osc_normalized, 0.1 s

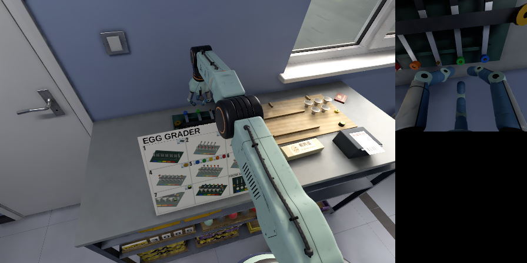R 747 -1 116, 16 0 -99, 63 77 10, 29, tips 0 -22 147, 19 11 147, -20 11 146. Base. Head -15 48. Camera 45 190 704, 65 -17 -74, -26 -97 0

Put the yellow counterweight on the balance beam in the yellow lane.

[0.000, 0.000, 0.000, 0.000, 0.000, 0.000, 0.59, 0.000, 0.000, 0.000, 0.000, 0.000, 0.000, 0.000, 0.000, 0.000, 0.000, -0.025, 0.000, 0.000, 0.000]
